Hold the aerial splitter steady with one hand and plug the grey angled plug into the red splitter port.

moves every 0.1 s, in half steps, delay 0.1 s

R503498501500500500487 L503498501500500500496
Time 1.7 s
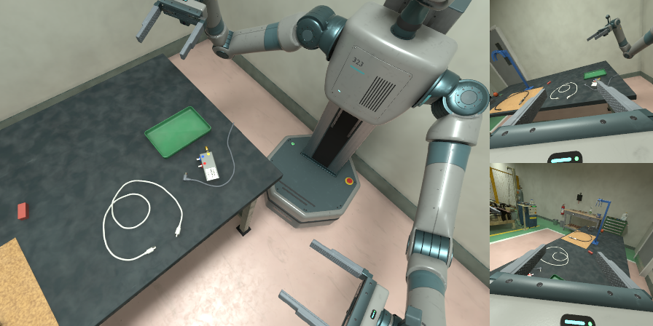C561 R450635417462521410408496538128e495698505 L541654274421515559561516577128e644685289

R499514485503508496500 L496504511499502498500
R492540457508520489485 L486512525496504497497
R476564431513532482500 L478520540495508494500
R459578411516540478488 L471526548494508492496
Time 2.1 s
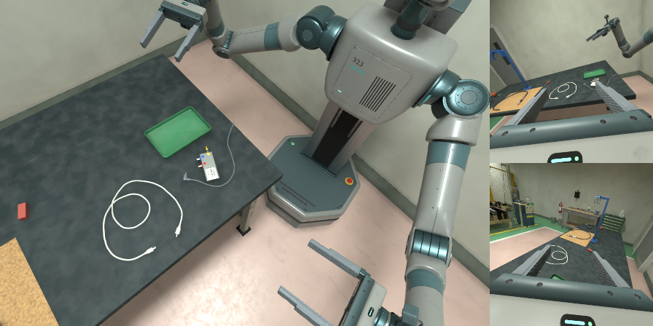C561 R449638413458525413410498543102e495697505 L540655275422516560562516577121e644685290

R452582401515542477500 L470526551494510492500
R456582395514542479500e442446460 L470526551492510493500
R470578392511540481488 L472526550492510493497
R486574393510540484500 L473526548494508492500
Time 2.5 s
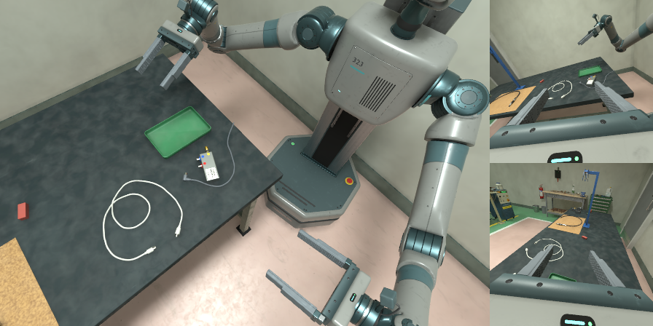C561 R442651398444537426421504561079e489691504 L535660283426521563567516573114e640686291

R502572394510538484489 L473526548494508492496
R522574393509540487500 L473524548494508492500
R542576393509540487488 L472526550494510492496
R563578399509542487500e473520314 L470526551494510492500
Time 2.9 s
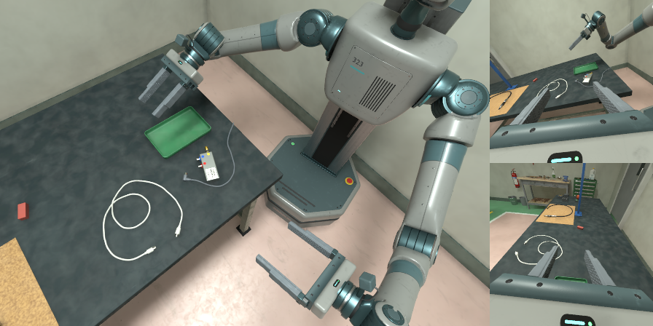C561 R442663381434546441436507577056e480687488 L530664290429527566570516569106e637687292

R575572413509540487487e477502332 L472526550494510492497
R570556440506534490500e481486375 L478520540495508494500
R558542464505526493500e489486412 L485514532496506496500
R546532481504520496500e492486439 L489510523496504496500
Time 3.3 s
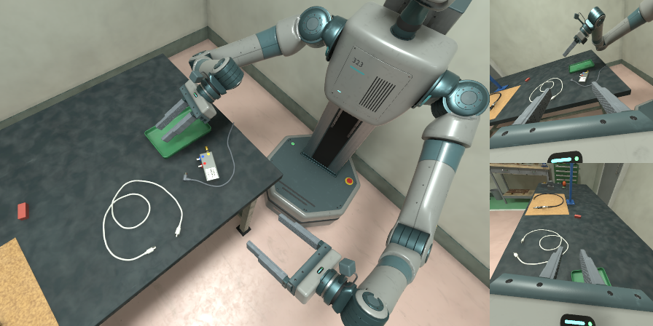C561 R452674368426553458454507589043e476689462 L526668297434532568574515565103e633687294

R541528488503516496500e484466459 L492506520
R540526486503514496500e469432473 L493506517496502497500
R538526487503514496490e453388483 L492508515497504499496
R537528488504516496500e447360480 L491508518496504497500
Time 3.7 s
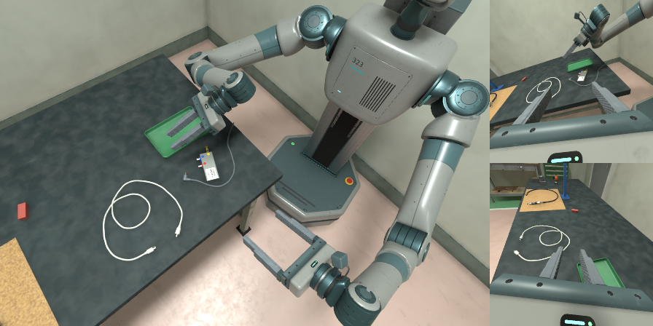C561 R458679366424555465462506592043e474685454 L524669300436534568576515564101e631687294

R532532493504518494500e453348470 L491508518
R530534494504518494500e465352457 L490508521498504496500
R529534494505520493500e474364448 L490508521498504496500
R530534494505520493500e487380435 L490508521498504496496
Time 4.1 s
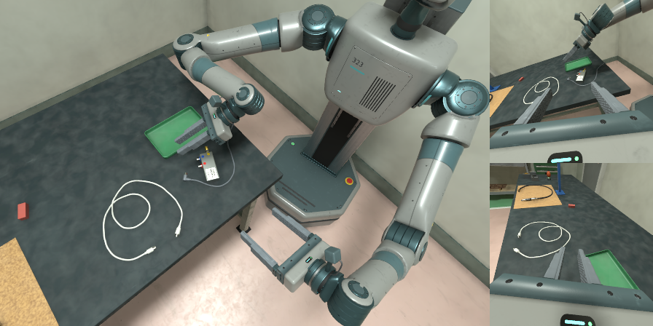C561 R463684364422556473471505596033e467663450 L522671303438536569577515562099e629687295

R531546477505526493500e500390403 L486512525496504496500
R530560453507536492500e517410366 L480518535496506496497
R530574431508544494500e537434331 L473522545495508494500
R530582418508550494500e555458317 L471526548494510492500
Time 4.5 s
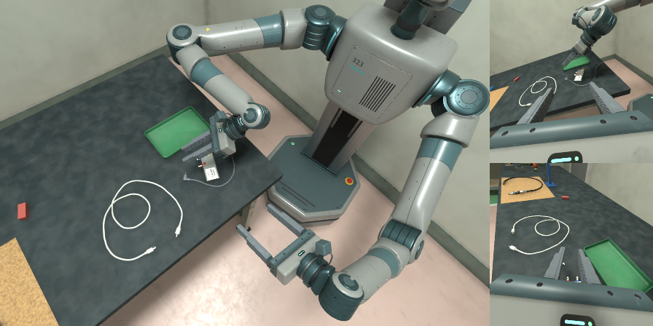C561 R467692359421560486485503599033e466646437 L520673307440539570579514559092e627686296

R526570431507542496500e555484348 L476522541
R518542455e538494407 L485512528
L495504516
hold
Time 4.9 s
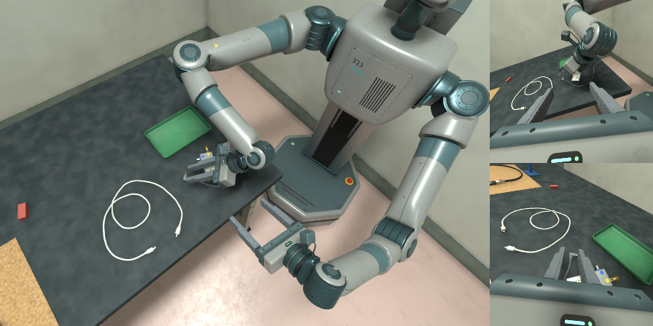C561 R470702349421561506507499600033e473641412 L516677312444542572582513556092e622686298

hold
hold
hold
hold
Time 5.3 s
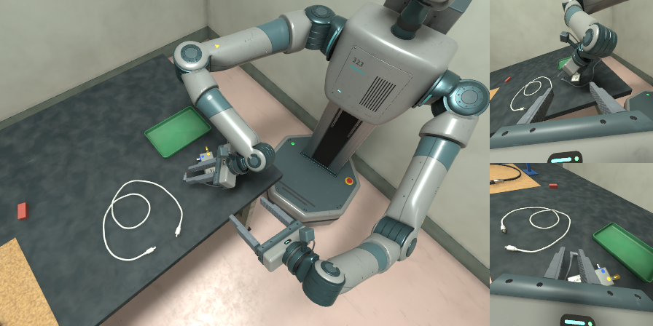C561 R471702349421562506507500600033e474641411 L516677313444542572582513556092e622686298

R503498501
R504496503 L504494503
hold
R503496501
hold
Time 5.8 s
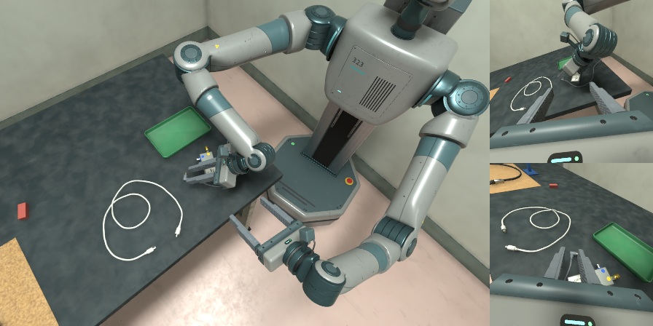C561 R471702349421562506507500600033e474641411 L516677313444542572582513556092e622686298

L503498501
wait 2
R494506505497504486500e492484515
R485516510496506475496e486472530 Le496498500
R480528513496508471500e485466532 Le496498500
R481540512497506477493e489474526
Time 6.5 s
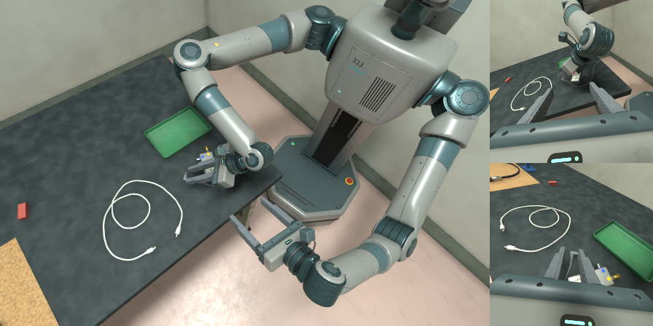C561 R470703349425565506508500600031e473639412 L516677313444542572582513556092e622686298

R486544507e495492512
R489544505e499506503
R495532503
R498518501499500498500
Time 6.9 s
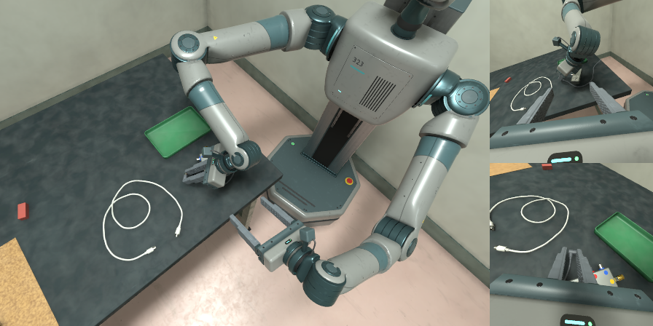C561 R467710350432573507511500599024e472636416 L516676313444542572582513556092e622686298

hold
R501500502500500500476
R501498502500500500500
hold
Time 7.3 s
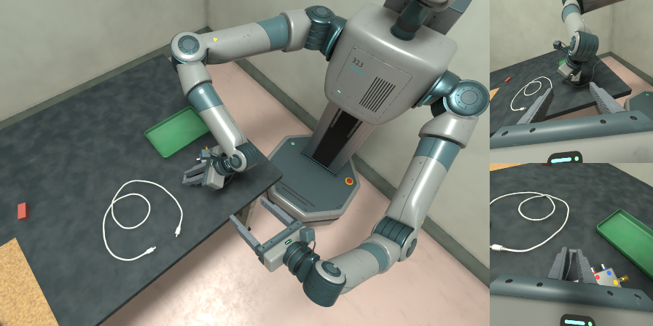C561 R467712350432573507511500599023e472637416 L516676313444542572582513556092e622686298

R503498501
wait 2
R501474502490504494500 L496504513496504497497
R499452503481508489500 L488512524496506496496
R497438504469514484500 L480516535495506494500
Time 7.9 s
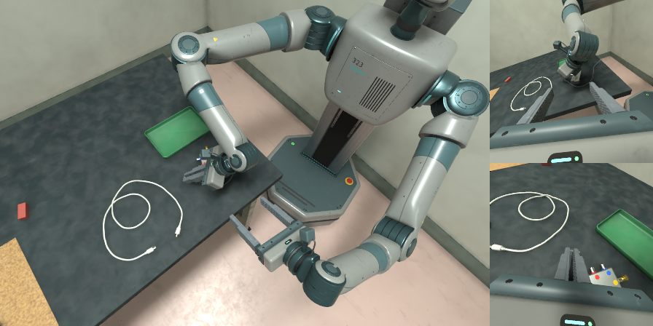C561 R467712350432573507511501599009e472637416 L516677313445543572582513556089e622686298

R498440505465516480500 L477520539495506494500
R496448506461518477500 L476520541495506494500
R496454506460518475500 L475522540495508494496
R495456507462520474500 L477520539496508496500
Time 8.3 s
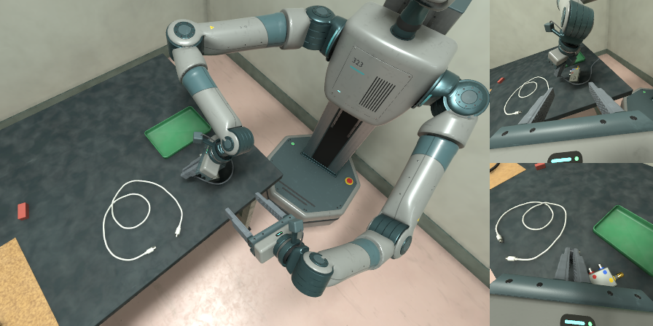C561 R466703351440580499519516597009e468634426 L512680319449546572584511553088e618685300

R495460507463520472500e484492575 L475520540496508496500
R495464507463522472500 L478520540495506494500
R496466509465522471500 L477520539495506494497
R496468509467522470500 L477518539495506494500
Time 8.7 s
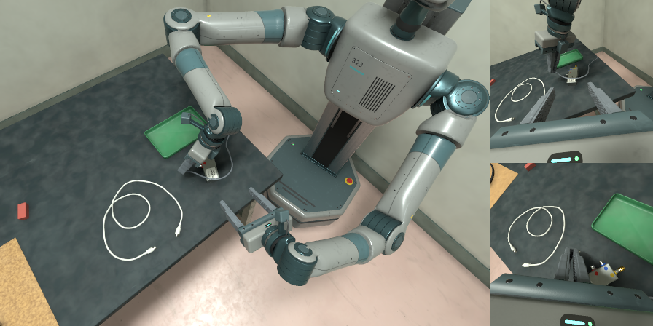C561 R465697352451587488533531589009e465633438 L508683325453549573587510549084e613685302

R496472509469522469500 L477520539495508494500
R496478509468524467500 L477520539495508494500
R496480511469524466500 L477520539495508494496
R496484511471524465500 L477520539495506494500
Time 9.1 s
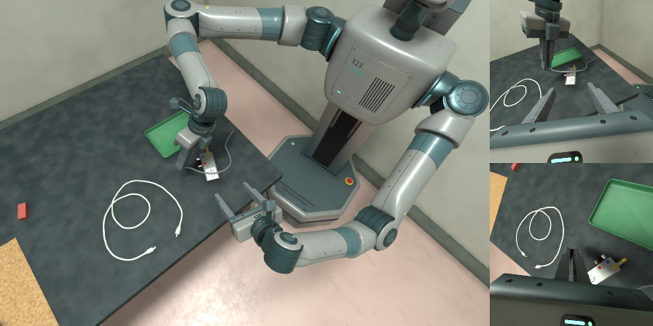C561 R464693353464590478549539578009e464634450 L504686331458553574589508545081e607684305

R497488513473524464500 L477520539496506496500
R499492512475524463500 L479520538496506496500
R499494512475524463500 L477520539496508496497
R501500511477522463500e503516555 L477520539495508494500
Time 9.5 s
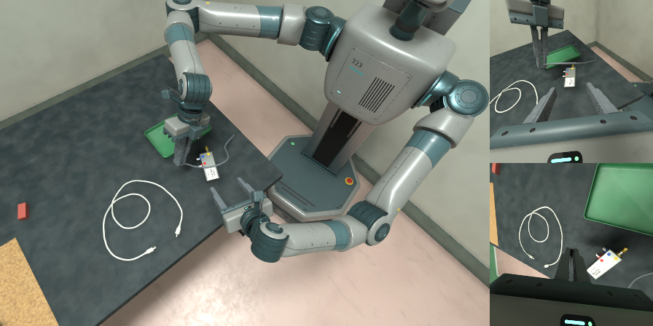C561 R463692355476592469564539566009e463636460 L501690336462556574591507542077e603682308

R501504511478522462500e504514552 L477520539495508494500
R503508510480522461500 L478520540495506494500
R505512511479524459500 L480520539495506494500
R507518510481524458500 L479520538495506494500
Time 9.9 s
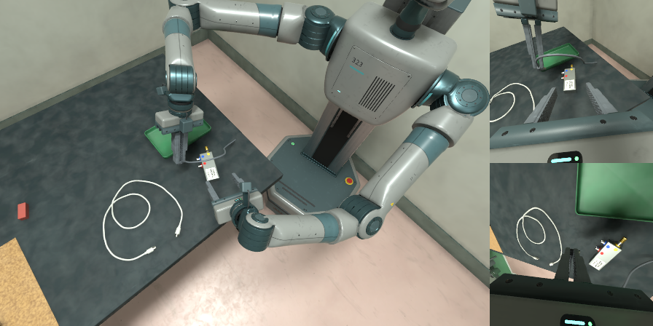C561 R463692357492591459580531552009e464638469 L496693342467559574593504537074e597680312

R510524511483522457500 L479520538495508494500
R512528510485522458500 L477520539496508496500
R516532510487520457500 L477518539496508496500
R519540511491518464500 L477520539496506496500
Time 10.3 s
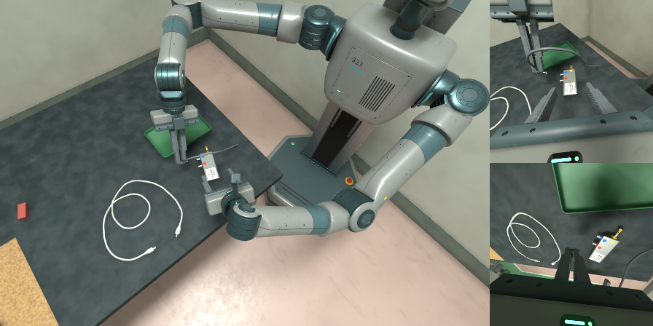C561 R464696358506587451591516539009e465642476 L492697348472562573594502534074e592678316

R521542510493514472500 L480518535495506494500
R517534507495508482500 L487512527
hold
L499502507
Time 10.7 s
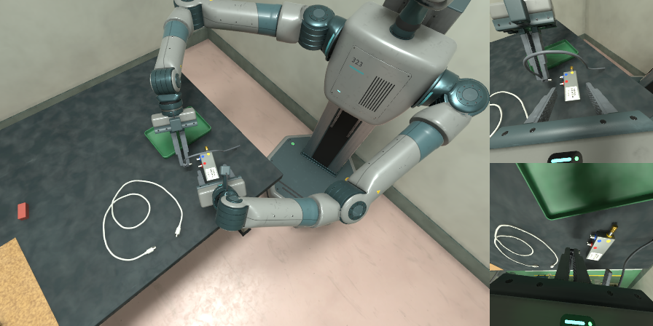C561 R466702359516583446595501531009e466646480 L489700354477564573595500530074e586675321

hold
L503498501
hold
L503500501500500500488
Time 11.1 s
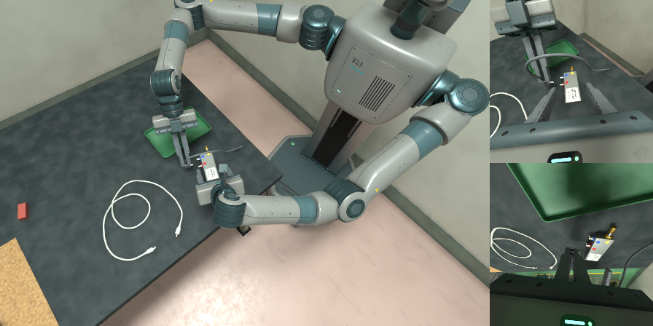C561 R467704359518582446595500530009e466646481 L488701354477565573595500530074e586675321

R504508504500502500500 L501518506
R508518507 L500538509503500501500
R511526508 L499548512
R510526506499502498500 L499546512
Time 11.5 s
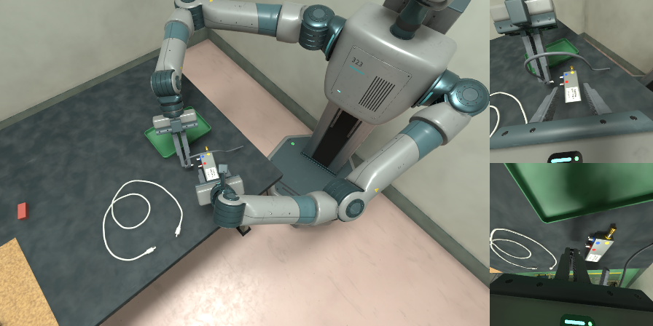C561 R467705360517582446595500530009e466647481 L488703355477565573595500530062e586676322

R512526505 L499540512
R511522504 L501534511
R508516503500500500500 L501524506
hold
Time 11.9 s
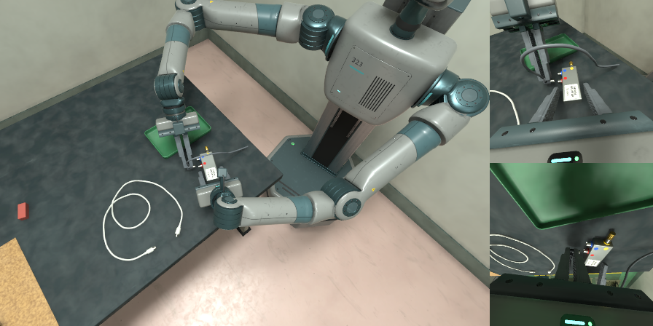C561 R468709361518582445596499529009e467648482 L487710356477564574595500530062e586679324

hold
L503500501498500501460
L503498501498500501460
L503496501500500500460
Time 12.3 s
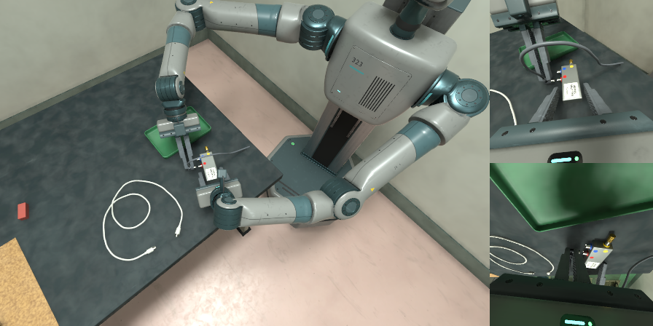C561 R468710361518582445596499529009e467649482 L487712357477564573595500530058e586680325

L504498500500500500490
L504498500500500500490
L504496500500500500490
hold
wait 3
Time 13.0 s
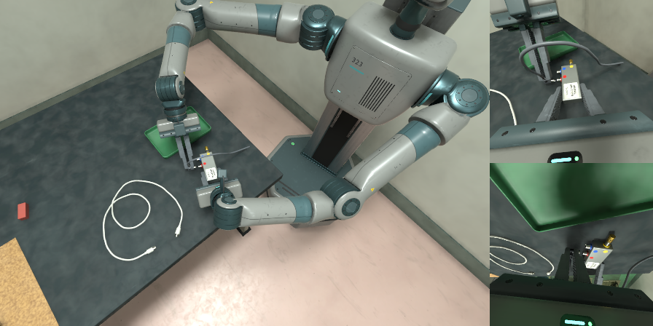C561 R468710361518582445596499529009e467649482 L487712357477564573595500530046e586680325

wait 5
R508498503 L505498502
R513498503501498502500
R513498503
R510498502
L503498501
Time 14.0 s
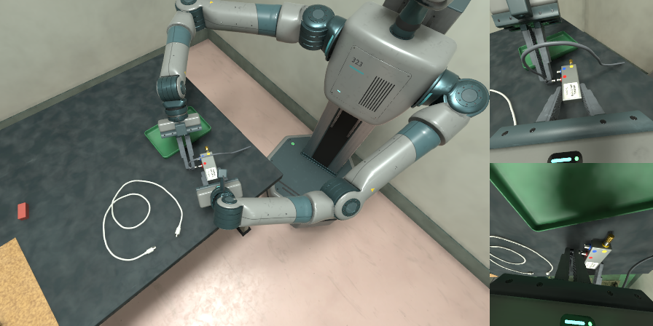C561 R469710361518582446595499530009e467649482 L487712357477564573595500530046e586680325

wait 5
L503500501
hold
hold
R504496500
R505498502
R508498503
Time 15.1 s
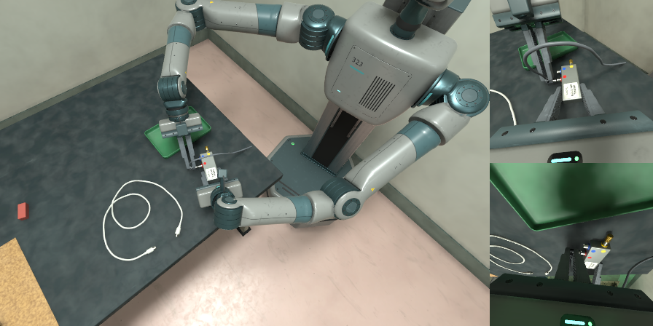C561 R470710361518582446595499530009e467649482 L487712357477564573595500530046e586680325

R511498504
R511500504501498497500 L500500500498498501500
R513500504502498495500 L496500497499494503500
R515502503 L494500496
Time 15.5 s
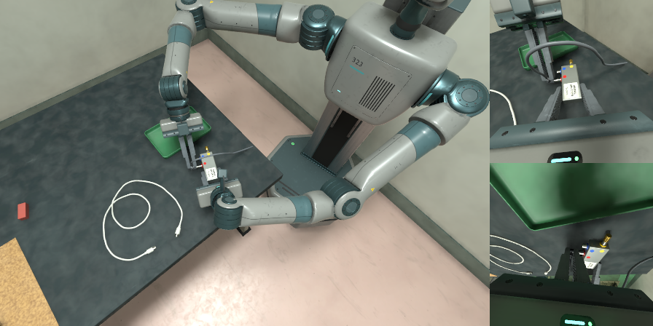C561 R471710361518582446595499530009e467648483 L487712357477564573595500530046e586680325

R518504504504498494500 L491500496499490503500
R521506505504496494500 L488500495497490504500
R522506507505496493500 L486500494497488504500
R522508507505496493500
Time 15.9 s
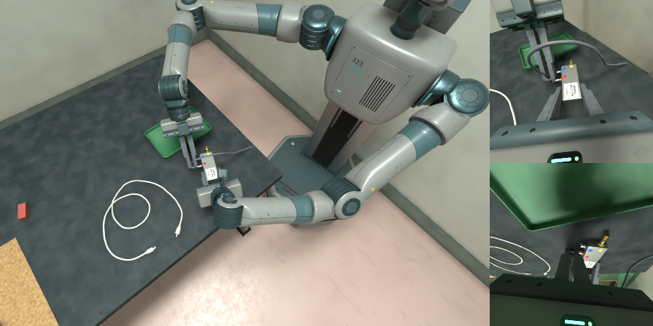C561 R472710362519582446595497530009e467649483 L487712357477564573595500531046e586680325

R522508507
R515504503502496499500 L494500496499494503500
R513502503499498503500 L499500498499498503500
R511500504
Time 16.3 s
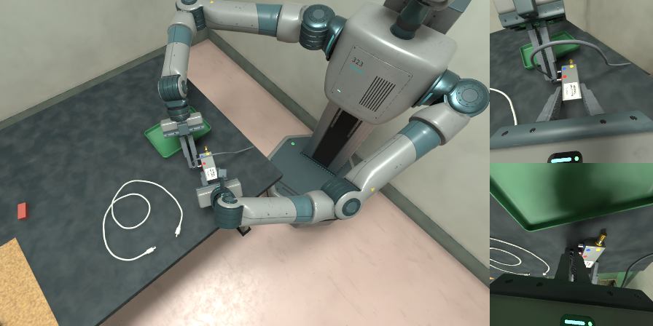C561 R472710362520582446595496530009e467649483 L487712357476564573595500531046e586680325

hold
R510500502 L499500498
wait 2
R504498500500498500500 L503498501500498500500
R499498498500500500500 L505498502500500500500
hold
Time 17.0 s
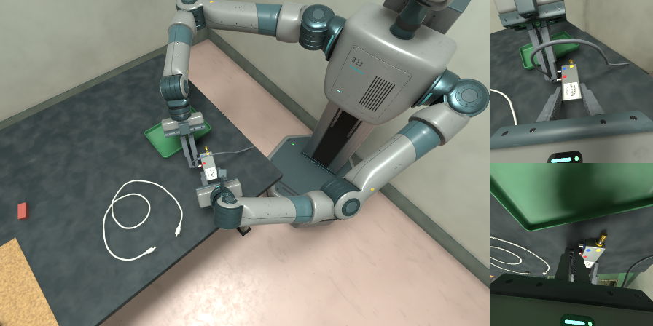C561 R472710362519582446595498530009e467649483 L487712357476564573595500531046e586680325

R497496499
hold
hold
R500496500498500501511
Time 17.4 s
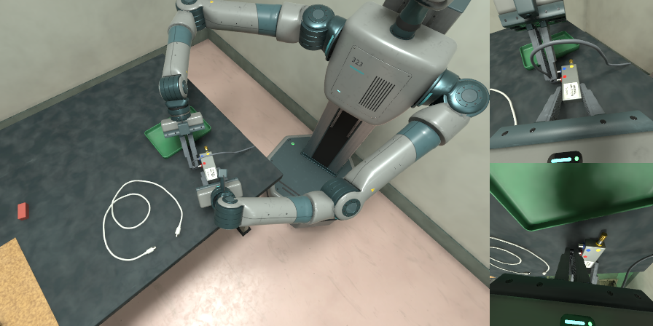C561 R472710362520582446595497530009e467649483 L487712357476564573595500531046e586681325

R503496501 L504498503500502500515
hold
L503498501
hold
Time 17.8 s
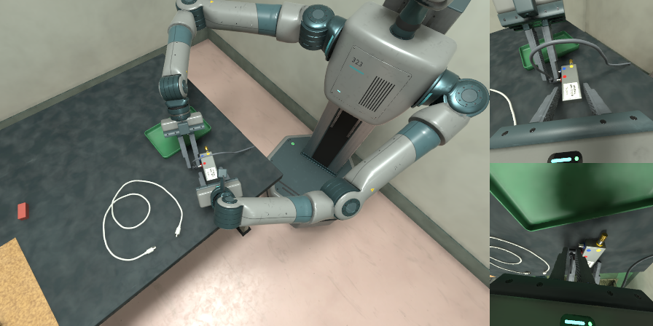C561 R472710362520581445595497530020e467649484 L487712357476564573595500531061e586681325

R503496501
R500484509 L503498501
R496470518 L504494498
R492452529 L507480487
R490438534500500500505 L513460473
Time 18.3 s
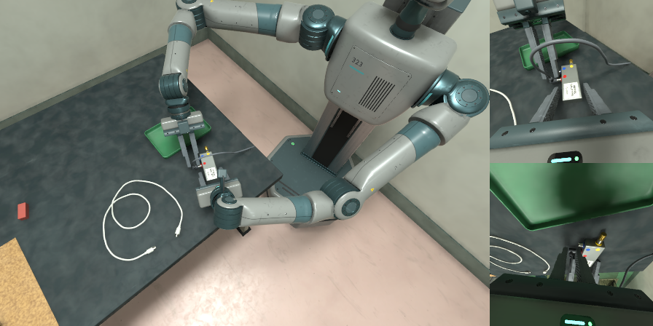C561 R472709363520581445595497530020e467648485 L487712357477564573595500531061e586680325

R489418539 L518438460
R486402543500500500504e508464534 L521422453501500502505e505456466
R483386547 L521406449e503444462
R482380549500500500504 L525394447500500500503
